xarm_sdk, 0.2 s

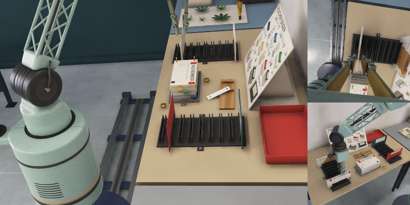R 647 -464 153, -2 0 -100, 0 -100 0, 24. Camera -1107 -678 942, 81 19 -56, 13 -98 -13
arm.set_servo_cartesian([647.1, -464.5, 153.5, -179.8, 1.4, 0.1])
arm.set_gripper_position(114)

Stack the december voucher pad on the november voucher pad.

arm.set_servo_cartesian([694.7, -463.8, 130.5, -179.9, 0.1, 0.1])
